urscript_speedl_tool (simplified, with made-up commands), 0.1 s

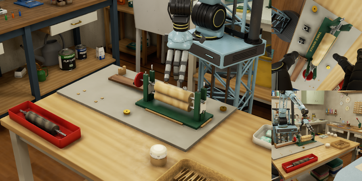R 168 732 1558, 0 100 0, -28 0 -96, 115, tips 0 -73 176, 30 124 157, 0 65 178, -30 119 162. Base. Camera 936, -1 47 88, 100 2 0

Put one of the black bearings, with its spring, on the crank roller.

speedl(in_tool([0.051, -0.031, -0.016, 0.00, 0.03, -0.69]), a=5)
rq_move(91)
set_thumb([0.000, 0.029, 0.000])
set_index([0.000, 0.000, 0.000])
set_middle([0.000, -0.027, -0.001])
set_ring([0.000, 0.000, 0.000])
set_base([0.000, 0.000, 0.00])
